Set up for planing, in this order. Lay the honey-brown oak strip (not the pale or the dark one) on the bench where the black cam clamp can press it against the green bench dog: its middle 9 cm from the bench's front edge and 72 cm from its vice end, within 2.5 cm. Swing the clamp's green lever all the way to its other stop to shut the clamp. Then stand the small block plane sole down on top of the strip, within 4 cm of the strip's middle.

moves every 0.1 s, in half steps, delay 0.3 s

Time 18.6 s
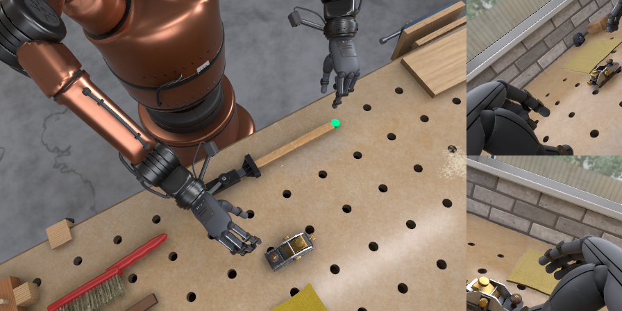C565 R494679293564577492534463413056t512505605i518574606m503574605r490574602e410606356 L538666361481591463470531590026t513487604i513434605m505463562r492466556e523580453

R536518477507496515500 L559488537501500504500
R522512486506498511500 L540490525501500504500
R508506491 L519494512
hold
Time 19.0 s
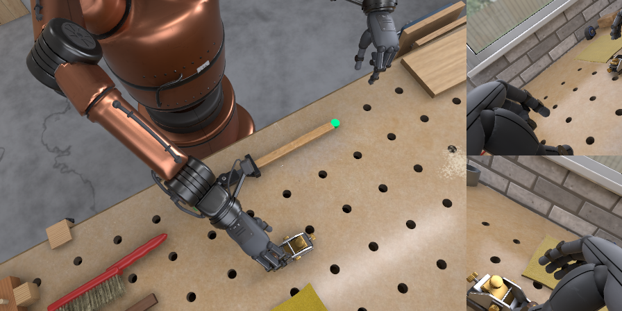C565 R506686288548588502545478413056t512505605i518574606m503574605r490574602e420622355 L556662371478591464468528590026t513487604i513434605m505463562r492466556e525580459

R499498499500500500500
hold
hold
R497520500
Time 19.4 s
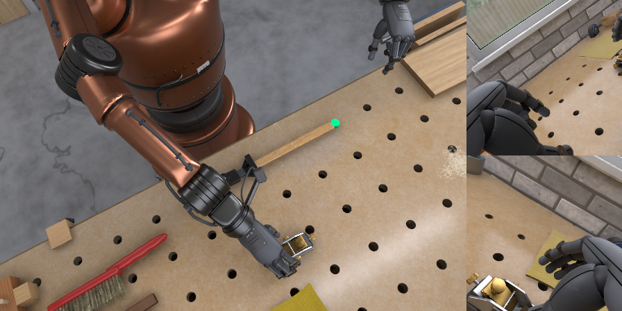C565 R509688286543590505547483413056t512505605i518574606m503574605r490574602e424629356 L562661375477590464467527590026t513487604i513434605m505463562r492466556e525580459

R493538499
R493546499
R496540499
R499538501
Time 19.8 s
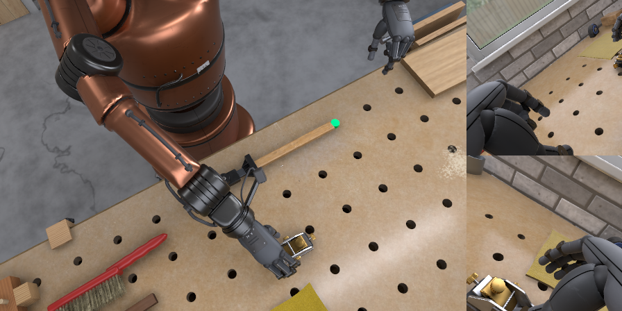C565 R509689286543590506547483413056t512505605i518574606m503574605r490574602e424630356 L562661375477590464467527590026t512487604i513434605m505463562r492466556e526580459

R500532500
R500518500
R500506500
hold
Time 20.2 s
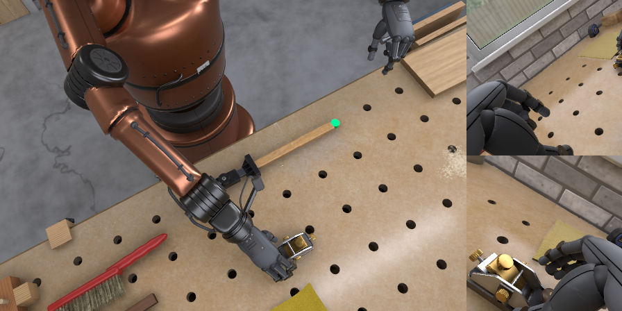C565 R508698285543590506547483413056t512505605i518574606m503574605r490574602e425637356 L562661375477590464467527590026t512487604i513434605m505463562r492466556e526580459

hold
hold
hold
Rt500504500i500496500m500495500r500495500
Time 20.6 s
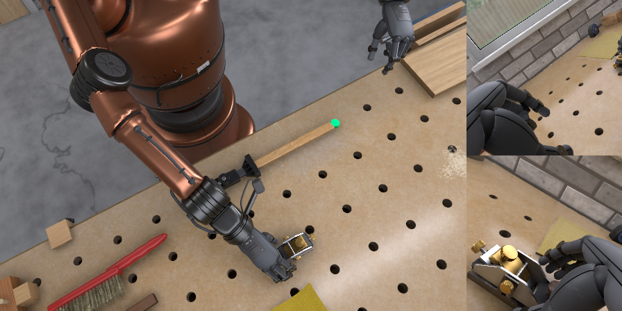C565 R508701285543590506547483413056t512505605i518574606m503574605r490574602e425640356 L562661375477590464467527590026t513487604i513434605m505463562r492466556e526580459

hold
Rt500504500m500495500r500495500
Rt500504500i500496500m500495500r500495500
Rt500504500i500496500m500495500r500495500
Rt500504500i500496500m500495500r500495500
Rt500504500i500495500m500495500r500495500
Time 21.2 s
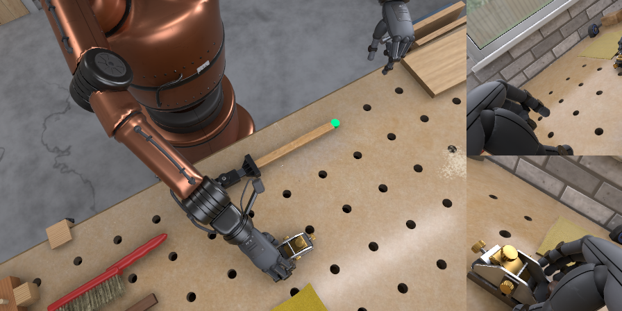C565 R508701285543590506547483413048t513509605i518570606m503569605r490569602e425640356 L562661375477590464467527590026t512487604i513434605m505463562r492466556e526580459

Rt500504500i500495500m500495500r500495500
Rt500504500i500494500m500495500r500495500
Rt500499500i500494500m500495500r500495500
Ri500494500m500499500r500495500
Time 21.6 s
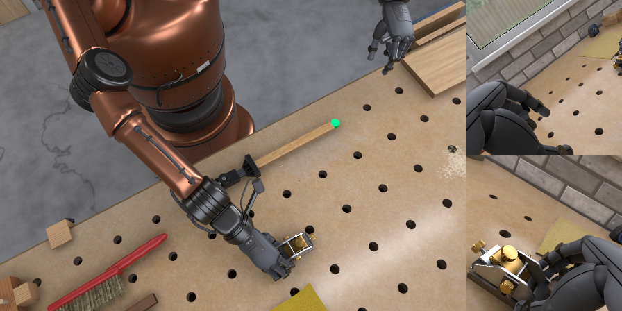C565 R508701285543590506547483413038t513513605i518564606m503562605r490563602e425640356 L562661375477590464467527590026t513487604i513434605m505463562r492466556e526580459

Rt501514497i500493498m500496498
Rt502530492i500487496m500494497r500498500
Rt503539485i499482493m500490496r500495499
R500484500t503537486r500494498
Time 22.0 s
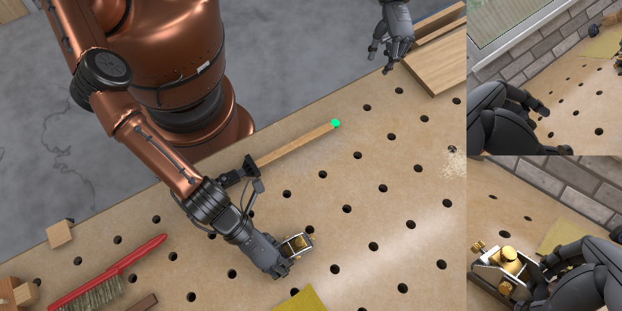C565 R508701285543590505547483413034t513512605i518559606m503559606r490557602e425640356 L562661375477590464467527590026t512487604i513434605m505463562r492466556e526580459

R500456500t503537486i499480493m500489496
R503434514i500479493
R506428540499498499500 L500498503
R510448571
R511476595500498500500
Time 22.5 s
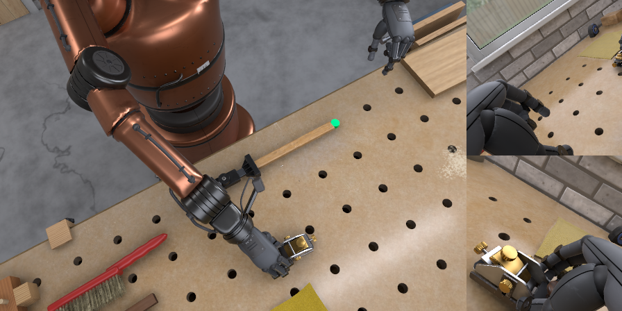C565 R508698285543590506547483413030t513516604i516559605m503558605r489557602e425637356 L562661375477590464467527590026t512487604i513434605m505463562r492466556e525580459

R511494606501498501500
R510498607501498501500
R507500607
R509500609500498500500e558444578
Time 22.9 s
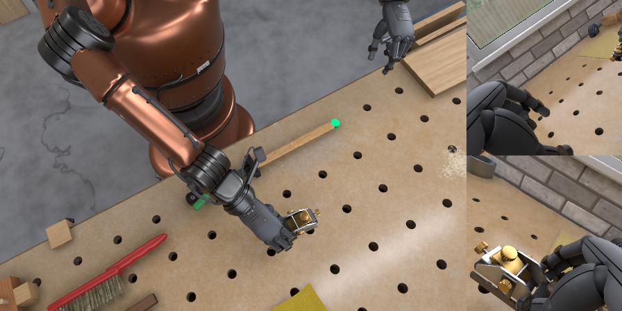C565 R510688299543590505548482414030t514516604i516559605m502558604r489556602e426613360 L562661375477590464467527590026t512487604i513434605m505463562r492466556e526580459

R511500609t501537485m501490497e552454578
R511500606500498500500e545462577
R508504597e539474569
R507510585500498500500e535486559
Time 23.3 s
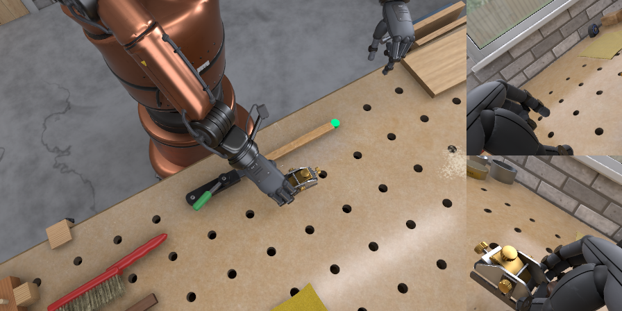C565 R512688322543590506549483414030t514516604i516559605m502558604r489556602e438598376 L562661375477590464467527590026t512487604i513434605m505463562r492466556e526580459

R505518564e529500542
R505526544e524512527
R502524524e519514512
R502512510e509508503
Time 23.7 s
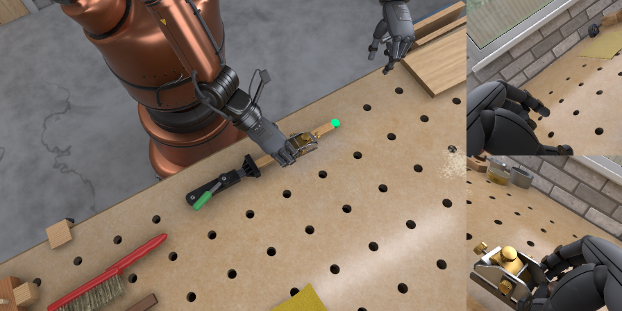C565 R514689342543590506550482415030t513516604i516559605m503558605r489557602e447592391 L562661375477590464467527590026t512487604i513434605m505463562r492466556e526580459

Re501502499
hold
hold
hold
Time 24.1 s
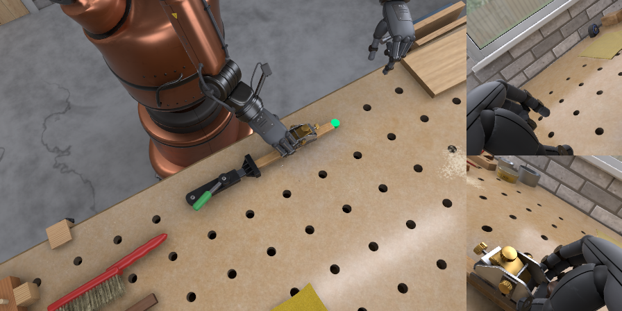C565 R515694348543590506550482415030t513516604i516559605m503558605r489557602e451594395 L562661375477590464467527590026t512487604i513434605m505463562r492466556e526580459

Rt501536486
R499496501
hold
R499496501
hold
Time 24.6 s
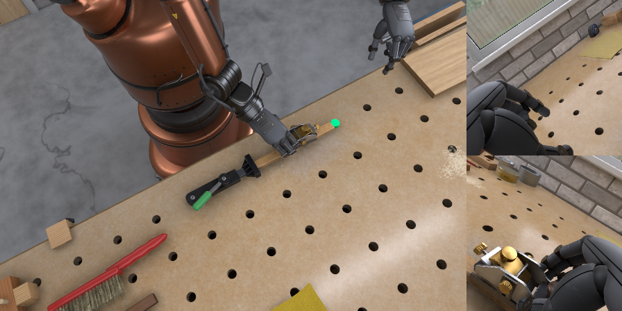C565 R515694349543590506550482415030t512516604i516559605m503558605r489557602e451594395 L562661375477590464467527590026t512487604i513434605m505463562r492466556e526580459

hold
R500508497501498499500
R500518497501496499500
R500520497
R500516500
R499516501
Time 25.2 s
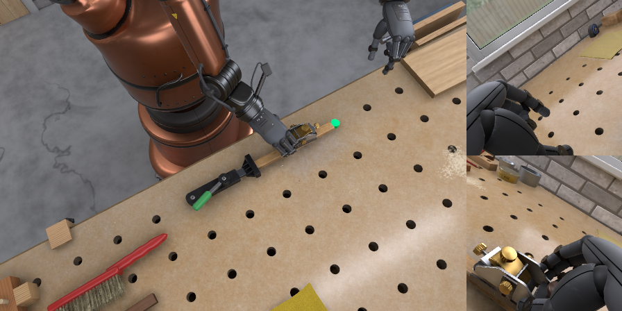C565 R515694349543590507550482415030t512516604i516559605m503558605r489557602e451594394 L562661375477590464467527590026t512487604i513434605m505463562r492466556e526580459

R499514501
R499508499
hold
hold
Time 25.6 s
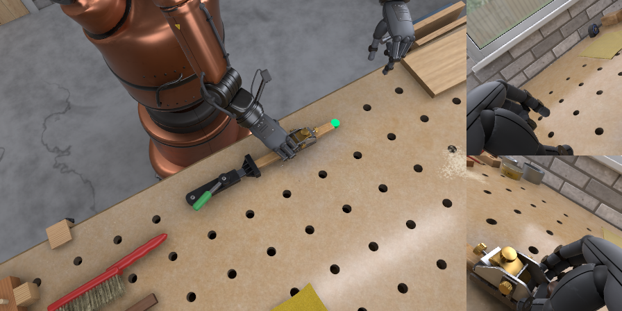C565 R515699348543590508551483416030t512516604i516559605m503558605r489557602e452598392 L562661375477590464467527590026t513487604i513434605m505463562r492466556e526580459

hold
R500500500t499520496i501489498m501495499r501497499
Rt500499500i500499500m500499500r500499500
Rt500498500i500502500m500502500r500502500
Rt500497500i499504500m500504500r500504500
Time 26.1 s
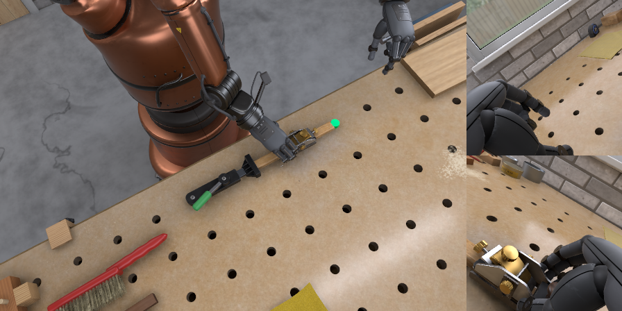C565 R515700348543590508551483416030t512516604i517559605m503558605r489557602e452599391 L562661375477590464467527590026t512487604i513434605m505463562r492466556e526580459

Rt500492499i500511500m500511500r500512500
Rt500490499i500514500m500512500r500512500
Rt500494500i501508500m500509500r500510500
Rt500499500
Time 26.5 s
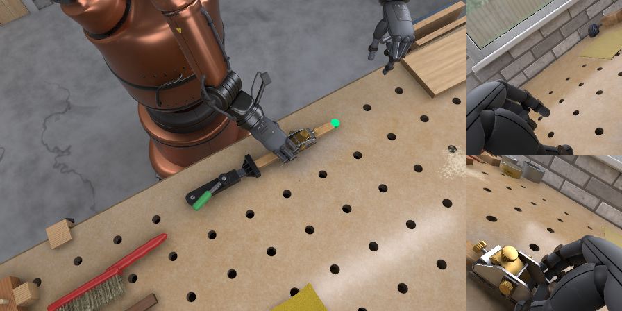C565 R515700348543590508551483416036t512512605i517561605m503560605r489559602e452599391 L562661375477590464467527590026t513487604i513434605m505463562r492466556e526580459

R499486501i501499500
R496462501t500502500
R493442499
R486430497e469446515
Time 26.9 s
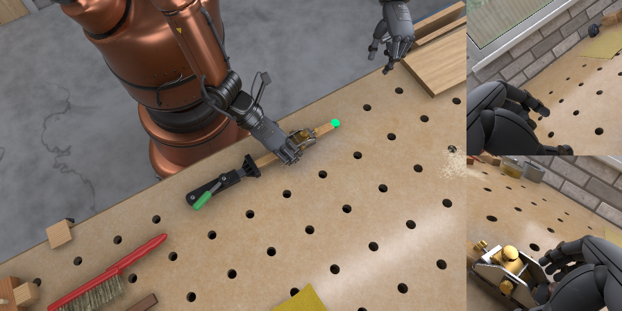C565 R515700348543590508551483416055t512505604i517573606m503572605r489572602e452599391 L562661375477590464467527590026t513487604i513434605m505463562r492466556e526580459

R474426492
R457428486
R442432480
R432434478
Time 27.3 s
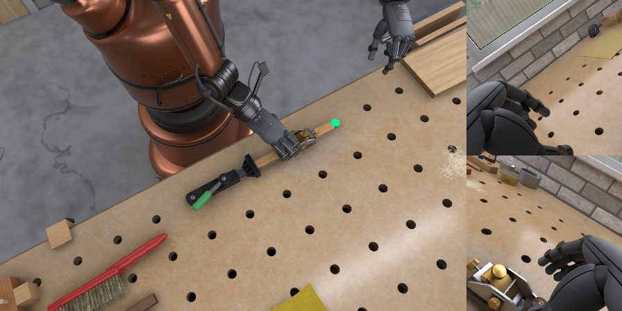C565 R514689348544590508551482416053t512506604i518572606m503572605r489572602e448590393 L562661375477590464467527590026t512487604i513434605m505463562r492466556e526580459

R429436476
R430440477
R442450480
R456462485500500503500
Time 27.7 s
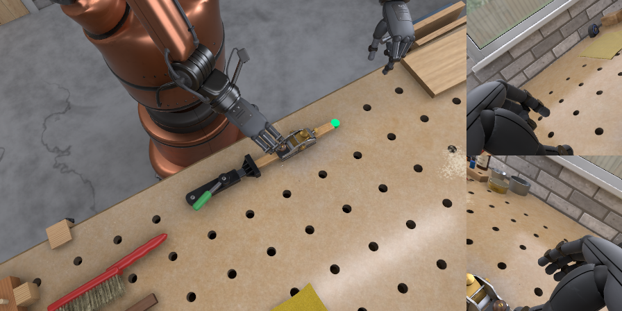C565 R502674344544590508551482416053t512507604i518572606m503572605r489572602e434578391 L562661375477590464467527590026t512487604i513434605m505463562r492466556e526580459

R474478492
R491490497500500500500
hold
hold
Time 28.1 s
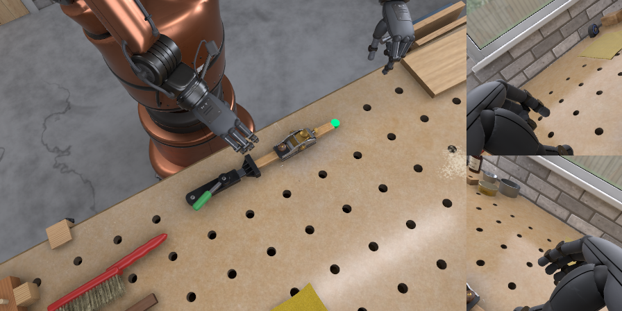C565 R490664340543590508551483416053t512507604i518572606m503572605r489572602e418570390 L562661375477590464467527590026t513487604i513434605m505463562r492466556e526580459

hold
hold
hold
hold
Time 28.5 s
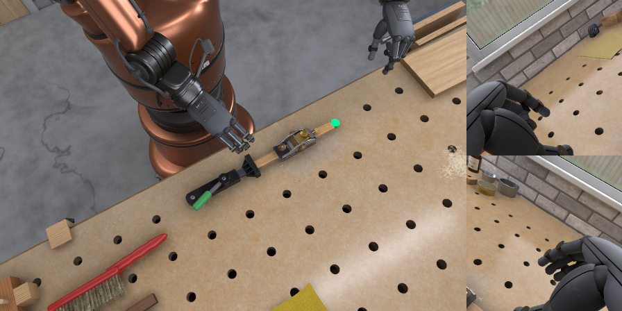C565 R489663340543590508551483416053t512507604i518572606m503572605r489572602e416569389 L562661375477590464467527590026t513487604i513434605m505463562r492466556e526580459

hold
hold
hold
hold
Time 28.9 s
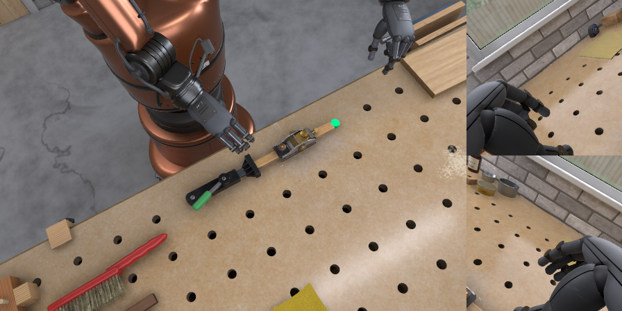C565 R489663340543590508551483416053t512507604i518572606m503572605r489572602e416569389 L562661375477590464467527590026t512487604i513434605m505463562r492466556e526580459

hold
hold
hold
hold
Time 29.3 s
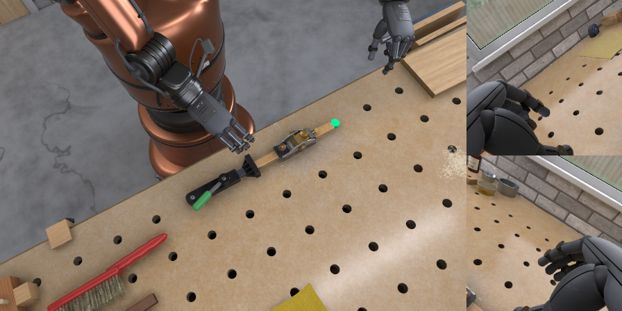C565 R489663340543590508551483416053t512507604i518572606m503572605r489572602e416569389 L562661375477590464467527590026t512487604i513434605m505463562r492466556e526580459

done
